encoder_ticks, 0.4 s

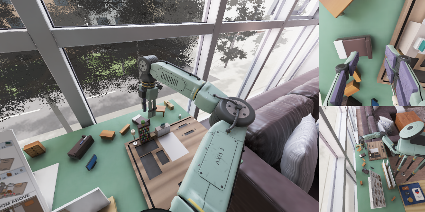R joints 47 102 -79 91 108 -100 -80, 742 19 119, -6 7 -100, -79 -61 1, 50. Torso joints 568. Base. Head -4 37. Camera 243 -6 531, 79 -6 -60, -7 -100 0
2580,3213,1151,3086,3280,908,1139,50,568,0,0,2048,2002,2471

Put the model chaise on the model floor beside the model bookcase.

2488,3183,1116,2983,3259,922,1043,108,566,0,0,2048,2002,2471
